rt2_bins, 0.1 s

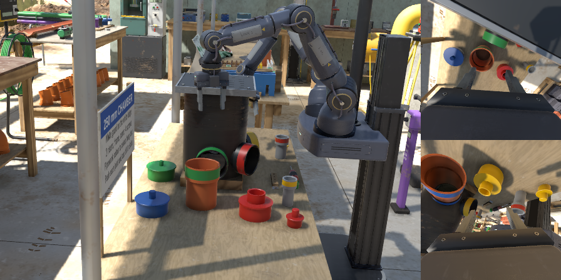R 385 -226 854, -15 70 -70, -77 -53 -37, 70. L 532 371 1011, -4 -1 -100, -95 -32 4, 67. Base. Camera 440 2048 1420, 5 -95 -30, -100 -7 4

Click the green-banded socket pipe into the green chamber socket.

0 128 128 128 128 128 128 94 131 136 110 129 126 149 99 128 128 128
